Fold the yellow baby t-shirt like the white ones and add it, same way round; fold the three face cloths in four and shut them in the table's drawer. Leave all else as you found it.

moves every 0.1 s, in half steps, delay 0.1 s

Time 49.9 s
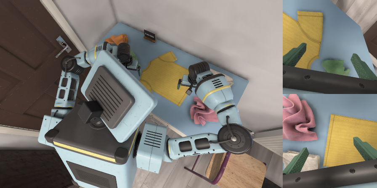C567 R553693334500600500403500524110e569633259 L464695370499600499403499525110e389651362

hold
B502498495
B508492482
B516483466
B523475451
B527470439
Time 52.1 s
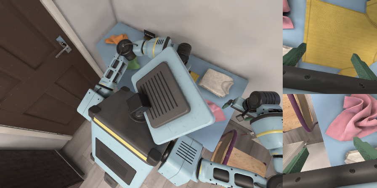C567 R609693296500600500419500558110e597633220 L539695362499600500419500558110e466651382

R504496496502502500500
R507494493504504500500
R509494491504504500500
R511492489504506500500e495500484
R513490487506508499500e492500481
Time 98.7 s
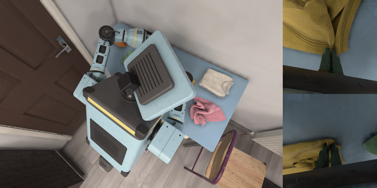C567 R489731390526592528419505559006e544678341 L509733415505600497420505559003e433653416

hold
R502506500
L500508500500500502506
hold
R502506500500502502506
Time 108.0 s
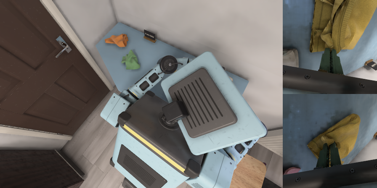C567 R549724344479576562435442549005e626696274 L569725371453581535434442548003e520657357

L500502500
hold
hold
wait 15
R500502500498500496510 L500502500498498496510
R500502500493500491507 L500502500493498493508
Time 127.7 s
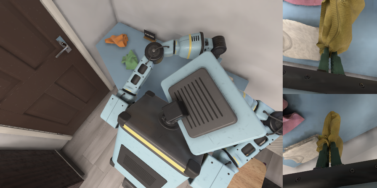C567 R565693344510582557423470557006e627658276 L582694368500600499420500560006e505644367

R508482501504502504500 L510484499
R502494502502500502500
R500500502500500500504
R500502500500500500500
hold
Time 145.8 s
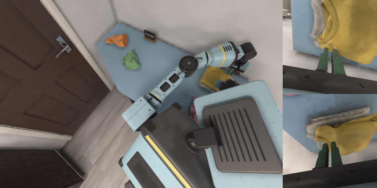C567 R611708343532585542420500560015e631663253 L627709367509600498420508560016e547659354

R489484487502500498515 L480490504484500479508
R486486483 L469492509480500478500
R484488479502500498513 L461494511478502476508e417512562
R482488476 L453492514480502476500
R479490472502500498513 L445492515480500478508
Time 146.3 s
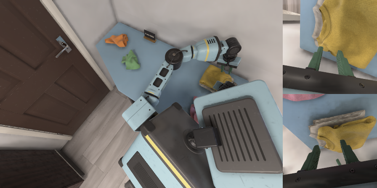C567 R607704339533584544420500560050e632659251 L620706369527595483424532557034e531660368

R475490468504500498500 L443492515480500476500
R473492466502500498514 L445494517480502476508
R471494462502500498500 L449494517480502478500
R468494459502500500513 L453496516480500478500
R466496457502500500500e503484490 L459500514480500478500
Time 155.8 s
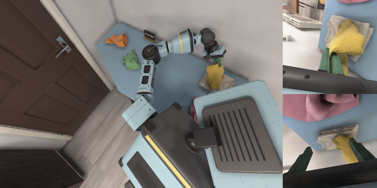C567 R595701322535581547420500560090e634655247 L603686369551577462438563546004e502662379

L521474484509500511500
L524476482509500513500
L528474477509500513500
L532476475509500511500
L534478473509500511500e553466469
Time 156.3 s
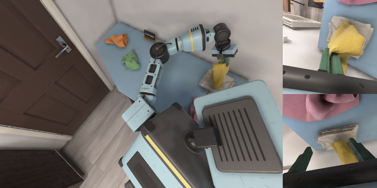C567 R595701322535581547420500560090e634656247 L610679364541586469431551551004e514654375

L536482473509500511500e555466465
L536486473509500511500
L536494475509498511500
L534496475507498509500
L532498475505500506500
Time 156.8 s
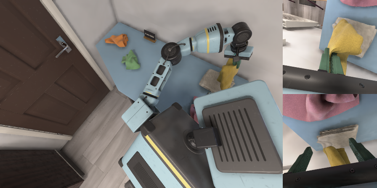C567 R595701322535581547420500560090e634655247 L619675357531592477426539555004e528646365

L532500475
L534502475502500502500
L534502475502500504500
L532502475
L532502475502500502500
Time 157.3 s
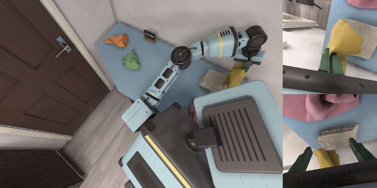C567 R595701322535581547420500560090e634655247 L628675350528594479425535556004e539645356

L532502477504500502500
L532502477504500504500
L528504477
L517504486
L506500495
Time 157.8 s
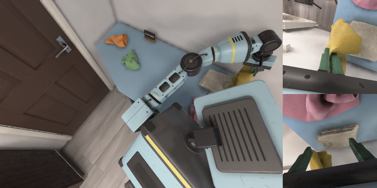C567 R595701322535581547420500560090e634655247 L636676344525595481424531557004e549645346

hold
hold
hold
hold
hold
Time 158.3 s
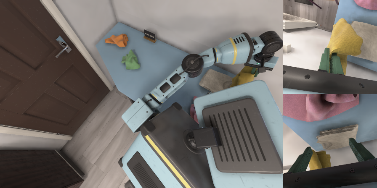C567 R595701322535581547420500560090e634655247 L637676343526595482424532557004e550646345

hold
hold
hold
hold
hold
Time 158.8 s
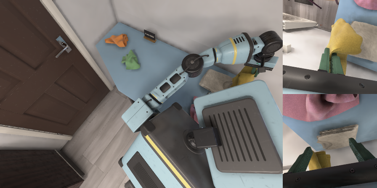C567 R595701322535581547420500560090e634655247 L637676343526595482424532557004e550646345

hold
hold
hold
hold
hold
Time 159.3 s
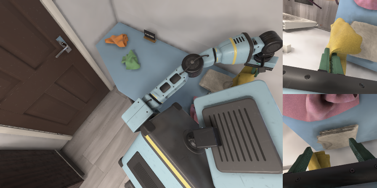C567 R595701322535581547420500560090e634655247 L637676343526595482424532557004e550646345

hold
hold
hold
hold
hold
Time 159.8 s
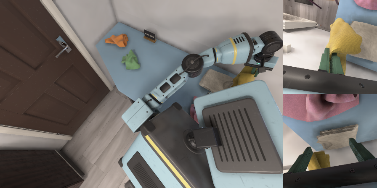C567 R595701322535581547420500560090e634655247 L637676343526595482424532557004e550646345

hold
hold
hold
hold
hold
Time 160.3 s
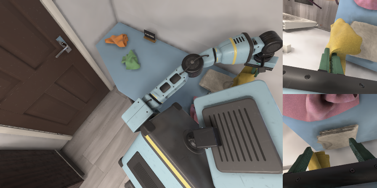C567 R595701322535581547420500560090e634655247 L637676343526595482424532557004e550646345

hold
hold
hold
hold
hold
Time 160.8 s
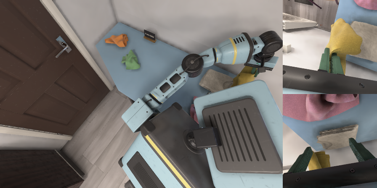C567 R595701322535581547420500560090e634655247 L637676343526595482424532557004e550646345

L510502495
L519504488
L521508484500500502500
L517510486
L513512491
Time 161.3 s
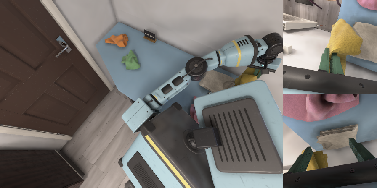C567 R595701322535581547420500560090e634655247 L641677341525595481424531557004e553646340

L510514495
L504518498
L500522500
L498526502e490506519
L498530502e488504519
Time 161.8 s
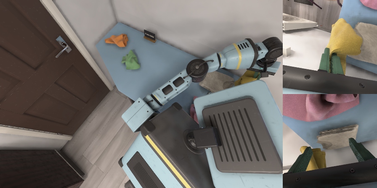C567 R595701322535581547420500560090e634655247 L642682340525595482424531557004e555649340

L496528502e490506519
L494524503e486512521
L493518507498500496500
L491514509493500493500
L483512514493500491500
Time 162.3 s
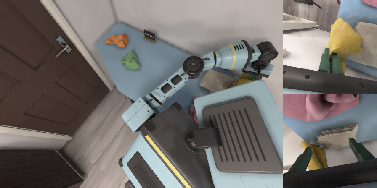C567 R595701322535581547420500560090e634655247 L641688341527594481424533556004e551651346

L475510516493500491500
L472508521493500491500
L470508523491500491500
L470510523491500491500
L472510523493500491500
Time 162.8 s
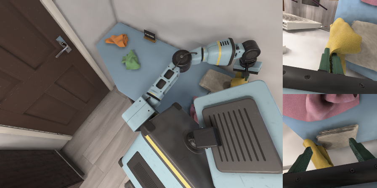C567 R595701322535581547420500560090e634655247 L634691346535590474427544553004e540654359

L474510520493502489500e457512536
L476512518491502487500
L476514518489500487500
L476516518489500487500
L478516518489500487500
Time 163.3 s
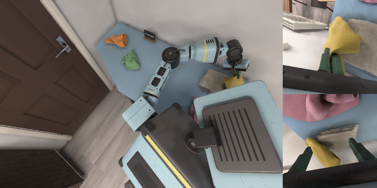C567 R595701322535581547420500560090e634656247 L627695351545583467433556550004e528659369

L478516518491500487500
L476518518491500487500
L476518518489500487500
L476520518489500487500
L478518518491502487500
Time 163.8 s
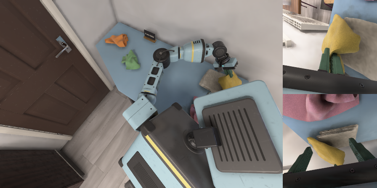C567 R595701322535581547420500560090e634656247 L621699356555573460441568544004e516668376

L485512511493500493500
hold
L500500498500500500500
hold
hold
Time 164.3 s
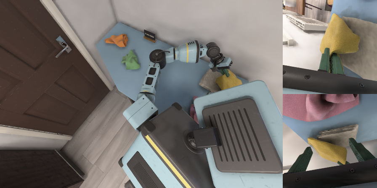C567 R595701322535581547420500560090e634656247 L618701358558569457444572541004e510672378

L500500502
hold
L498502502500500498500
L492510505498500496500
L487518509495500492500
L485520511493500493500e476514506
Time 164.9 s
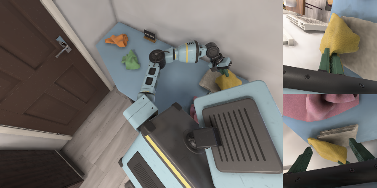C567 R595701322535581547420500560090e634656247 L617702358559568457445573541004e509673379

L487516511493500493500e474516504
L487516511495500492500e478520504
L487518511493500493500e480520504
L487516511493500493500e476520502
L487514509495500492500
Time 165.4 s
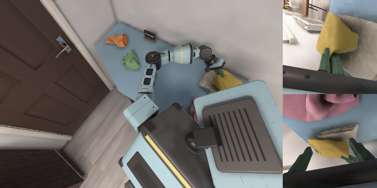C567 R595701322535581547420500560090e634656247 L614707361563561453451579537004e503678380

L487514509495500492500
L487514509493500493500
L487512509493500493500
L489512509495500492500
L489512509495500494500
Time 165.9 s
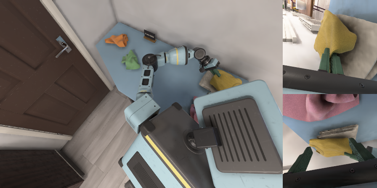C567 R595701322535581547420500560090e634655247 L610711364568554450456584532004e497684380

L489512509498500496500
L487510509498500496500
L487510509498500496500
L489510509496500496500
L491510509496500496500
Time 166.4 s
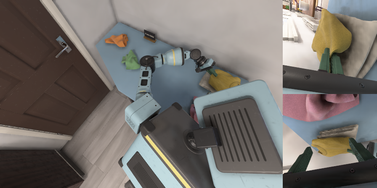C567 R595701322535581547420500560090e634655247 L607714366570550449460587530004e493687380

L489510509498500496500
L489508509498500496500
L489508507498500496500
L489508509498500496500
L491506507498500496500
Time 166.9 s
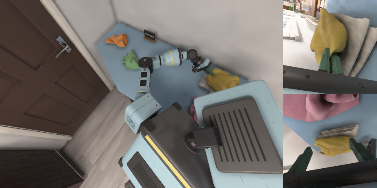C567 R595701322535581547420500560090e634655247 L604716368571546447463589527004e490690380

L493506507498500496500
hold
hold
hold
hold
R520500494498488502504
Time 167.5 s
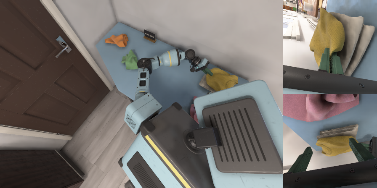C567 R595701322535581547420500560090e634655247 L602717370573544447465590526004e488692379

R539500489494476503507
R549500486492472505500
R547498490494470505503
R545498492494470503500 L498500500
R543500492492472503503
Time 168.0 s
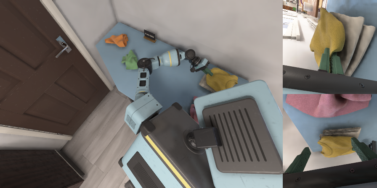C567 R604701320523584549410500543100e641658235 L602717370573544447465590526004e488692379

R544500494492472505500
R544500496494472505504
R540502498494472503500
R538502499494472503503
R536500501492470503500
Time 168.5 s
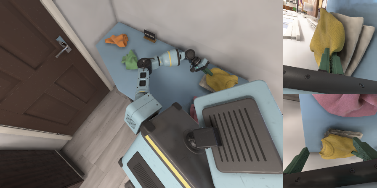C567 R615701319508587548402499517107e646662224 L602717370573544447465590526004e488692379

R537500505494470505500
R535502507498468504500e503508492
R535504509502466502500e503516494
R533506511504464502500e502518500
R531512511504462502500e501522506
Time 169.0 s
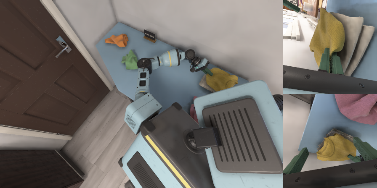C567 R625702320491589545401496488110e647666221 L602717370573544447465590526004e488692380

R533514513504462502500
R533518515504462504500
R534518517504462504500
R532522517504462502500
R530522519504464502500
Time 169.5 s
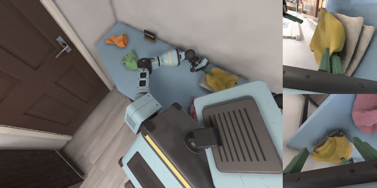C567 R634706324472587542411494454110e647673225 L602717370573544447465590526004e488692379

R530524521504464502500
R530526523504462502500
R528524524504464502500
R517516515502478502500
R507506505502494500500
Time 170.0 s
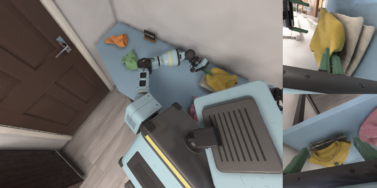C567 R642712329457584533433494426110e641677239 L602717370573544447465590526004e488692380

hold
hold
hold
R491488489498514496500 L498490502503500506500
R480474478497528494500e531486439 L496478502507500509500
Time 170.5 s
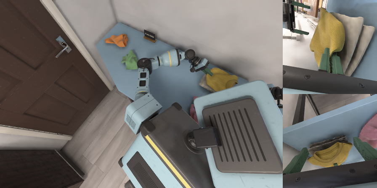C567 R643713330456584532435495425110e640677241 L602717370573544447465590526004e488692379

R475468472500534496500e530482431 L494468503509500511500e503464508
R476470474500536496500 L494470503509500511500e505462506
R474472478498536496500 L496468502507500511500
R474474478498534496500 L498470500507500511500
R474476478500534496500 L498468502509500511500
